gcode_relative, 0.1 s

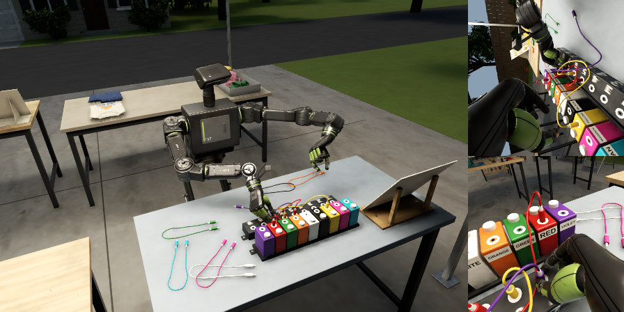R 675 38 59, 46 47 -75, 71 -70 -1, 2, tips 15 35 124, 16 58 126, 7 45 63, -10 43 56, -22 42 51. L 646 290 219, 70 -14 -70, 20 98 0, 13, tips 16 -27 124, 15 -67 125, 6 -43 74, -10 -40 66, -21 -39 59. Base. Camera 1576 -479 935, -81 32 -49, 39 92 -4

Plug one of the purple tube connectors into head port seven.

T1 G91 G1 X0.0 Y0.0 Z0.0 A0.0 B0.0 C0.0 S7.3
T1 M100 (thumb) -0.1 -2.7 0.2
T1 M100 (index) 0.2 2.0 0.3
T2 G91 G1 X0.0 Y0.0 Z0.0 A0.0 B0.0 C0.0 S12.6
